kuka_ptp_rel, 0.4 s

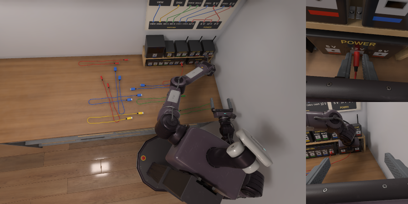R joints -13 18 -26 128 -5 -22 12, 489 0 190, 83 56 -9, 56 -83 0, 110. L joints 68 16 -72 41 -40 -57 122, 763 254 43, 54 46 -71, 65 -76 0, 21. Torso joints 642. Base. Camera -130 285 1149, 34 8 -94, 54 -83 12

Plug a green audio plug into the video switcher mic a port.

R: PTP_REL {A1 -0.04, A2 0.01, A3 -0.01, A4 0.05, A5 0.02, A6 0.00, A7 -0.04}
L: PTP_REL {A1 -0.89, A2 3.21, A3 2.48, A4 8.38, A5 -4.44, A6 -4.35, A7 3.42}
